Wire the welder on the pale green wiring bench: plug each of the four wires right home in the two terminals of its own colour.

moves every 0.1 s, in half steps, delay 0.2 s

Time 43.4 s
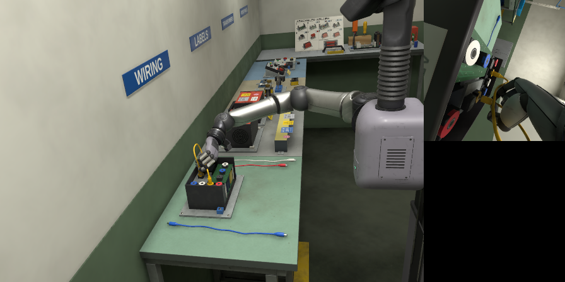C523 R473638516422556473528493404000t510533590i515546593m506538553r491536546e570603564

hold
hold
hold
R501500498500500500500
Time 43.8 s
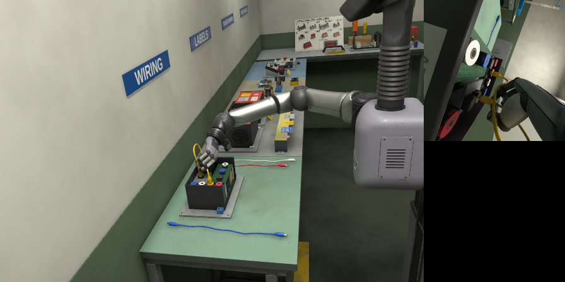C523 R473638516422556473528492404000t510533590i515546593m506538553r491536546e570603564

hold
hold
hold
R501498498
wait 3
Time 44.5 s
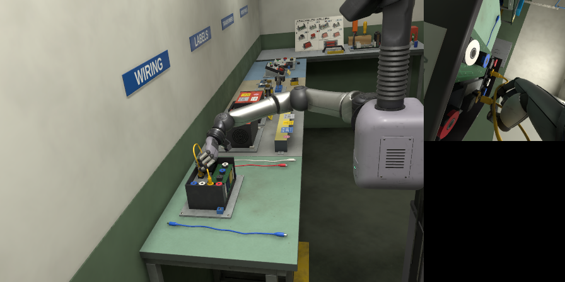C523 R472638516422556473528492404000t510533590i516546593m506538553r491536546e570603564

R501504503i505479484
R500506506502500501500t506514491i503484488m500500502r500499502
R500508506t505502497i501497495m500499506r500499504
R500508504503500499500t504493500i499507498m500499507r501497506
R501506503503500497500t504492501i499508499m500500505r501498506
R503504499504500495500t505492501i499508500m500500502r500499505
